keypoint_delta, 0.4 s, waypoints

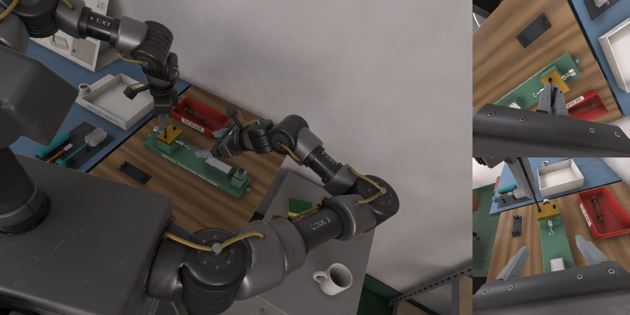R 17 664 595, -67 64 36, 48 0 88, 93. L -128 643 644, -1 100 0, -23 0 97, 5. Base. Camera 790, 12 76 63, 99 -16 0

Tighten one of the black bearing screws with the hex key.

R500500500 L504500496486500482513500517 B500500500
